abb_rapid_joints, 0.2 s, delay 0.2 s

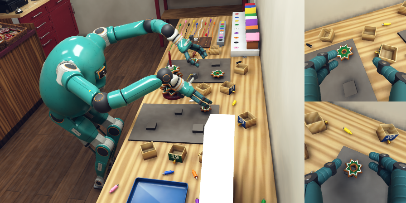R joints 95 61 -42 72 -114 59 -88, 787 -263 73, 70 20 -68, 41 -90 16, 55, tips 0 -37 145, 12 36 146, -12 36 147. L joints 118 45 -65 81 -124 71 -47, 737 32 132, 72 -15 -68, -33 -93 -14, 71, tips 0 45 146, 12 -43 146, -12 -43 147. Torso joints 349. Base. Camera 920 -1399 866, -27 79 -56, 96 23 -14
T_ROB_R: MoveAbsJ [94.7,61.2,-42.4,72.3,-113.8,59.4,-88.2], vmax, fine, tool0;
T_ROB_R: g_MoveTo 55.4;
T_ROB_R: Set_thumb [0.0,-36.9,145.1];
T_ROB_R: Set_index [11.5,35.6,146.4];
T_ROB_R: Set_middle [-11.5,35.6,146.8];
T_ROB_L: MoveAbsJ [118.1,45.5,-65.2,81.1,-124.0,70.9,-47.4], vmax, fine, tool0;
T_ROB_L: g_MoveTo 71.0;
T_ROB_L: Set_thumb [0.0,44.8,145.5];
T_ROB_L: Set_index [11.5,-43.4,146.5];
T_ROB_L: Set_middle [-11.5,-43.4,146.7];
Set_torso [349.1];
Set_base [0.0,0.0,0.0];

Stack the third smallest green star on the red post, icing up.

T_ROB_R: MoveAbsJ [94.6,61.2,-42.4,72.3,-113.7,59.3,-88.3], vmax, fine, tool0;
T_ROB_R: g_MoveTo 55.8;
T_ROB_R: Set_thumb [0.0,-36.6,145.4];
T_ROB_R: Set_index [11.5,35.6,146.5];
T_ROB_R: Set_middle [-11.5,36.0,146.8];
T_ROB_L: MoveAbsJ [115.6,39.2,-66.5,62.9,-124.5,61.8,-54.3], vmax, fine, tool0;
T_ROB_L: g_MoveTo 71.2;
T_ROB_L: Set_thumb [0.0,45.1,145.5];
T_ROB_L: Set_index [11.5,-43.9,146.3];
T_ROB_L: Set_middle [-11.5,-43.6,146.8];
Set_base [-0.1,-0.2,0.0];
